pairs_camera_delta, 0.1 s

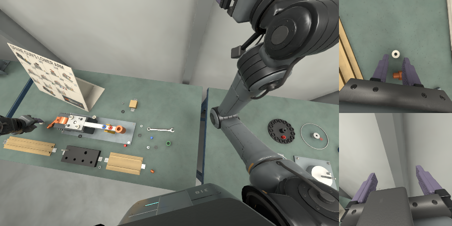R 154 -303 260, -21 -88 44, 98 -20 6, 94. L -797 62 677, -34 2 94, 63 -74 25, 33. Base. Camera 721, 0 -31 -95

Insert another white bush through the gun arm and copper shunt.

R: position x=+0 y=+0 z=+0 | L: position x=-4 y=-2 z=+3 | base forward=+0 left=+0 turn_left=+0.0
